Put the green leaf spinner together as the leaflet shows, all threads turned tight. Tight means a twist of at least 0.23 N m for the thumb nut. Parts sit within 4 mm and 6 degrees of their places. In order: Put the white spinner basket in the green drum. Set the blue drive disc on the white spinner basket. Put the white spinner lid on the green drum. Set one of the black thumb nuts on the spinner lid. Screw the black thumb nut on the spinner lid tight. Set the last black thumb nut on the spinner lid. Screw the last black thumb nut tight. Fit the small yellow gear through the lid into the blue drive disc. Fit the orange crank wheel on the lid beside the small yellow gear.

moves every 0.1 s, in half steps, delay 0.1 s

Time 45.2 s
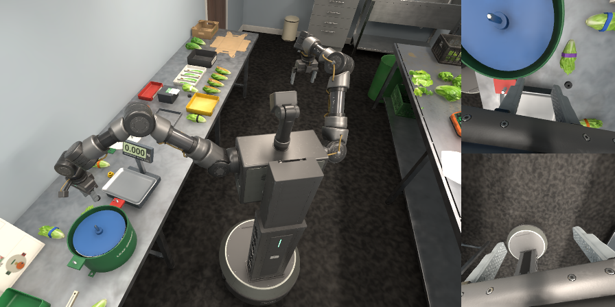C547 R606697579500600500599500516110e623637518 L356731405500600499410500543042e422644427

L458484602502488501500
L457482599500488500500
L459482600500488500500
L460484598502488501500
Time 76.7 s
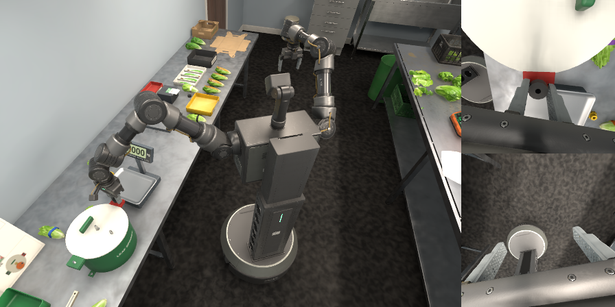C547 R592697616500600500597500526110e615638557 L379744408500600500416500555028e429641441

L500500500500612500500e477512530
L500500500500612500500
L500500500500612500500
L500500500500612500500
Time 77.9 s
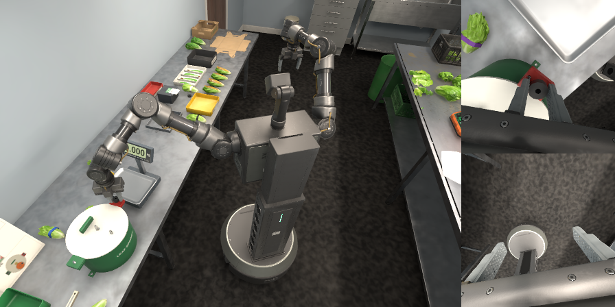C547 R592697616500600500597500526110e615638557 L379744408500600500600500509028e417652455

L500500500500612500500
L500500500500592500510e482526512
L500500500500550500509
hold
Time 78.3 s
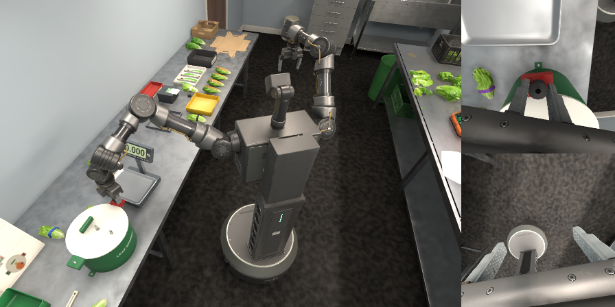C547 R592697616500600500597500526110e615638557 L379744408500600500578500437032e413657458

hold
L503500499500500500500
hold
L500500500
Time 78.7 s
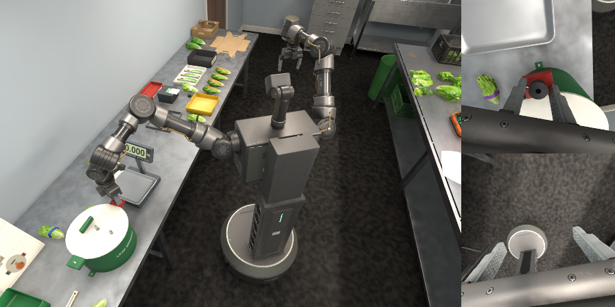C547 R592697616500600500597500526110e615638557 L379744408500600500573500432037e413658459

hold
hold
hold
hold
L500500500500450500500
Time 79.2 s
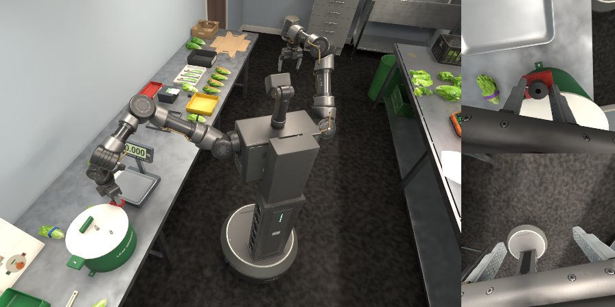C547 R592697616500600500597500526110e615638557 L379745408500600500573500432037e413658459

L500500500500402500500
L502498501500380500500
L501498498500380500500
L500498500500378500500
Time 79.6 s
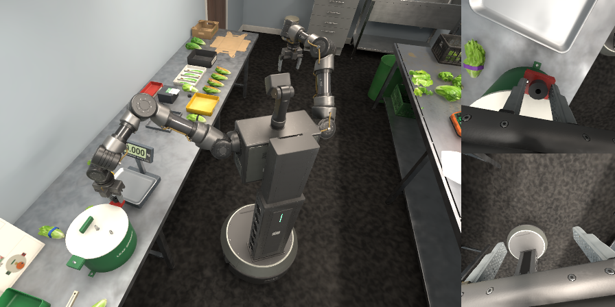C547 R592697616500600500597500526110e615638557 L379744408500600500600500493037e416654456

L500500500500378500500e519478486
L500500500500380500500
L500500500500380500500
L500498500498378499500
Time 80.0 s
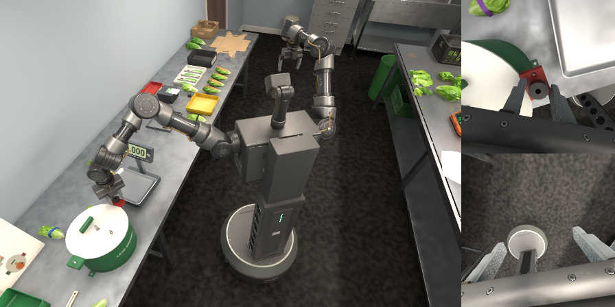C547 R592697616500600500597500526110e615638557 L378745408500600501569500573037e420649452

L502498501498378499500
L500498500500380500500
L500500500500380500500e518486477
L500500500500380500500
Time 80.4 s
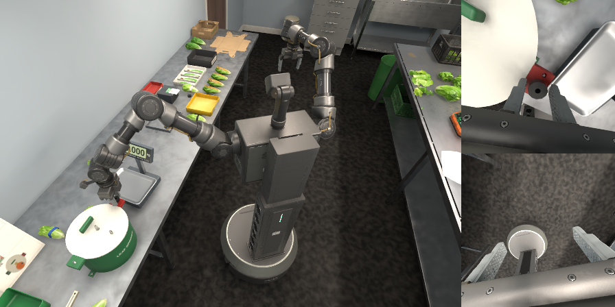C547 R592697616500600500597500526110e615638557 L379744408500600501486499599037e425644447

L500500500500380500500
L501498498500380500500
L501498498498382499500
L500498500498380499500e516494476
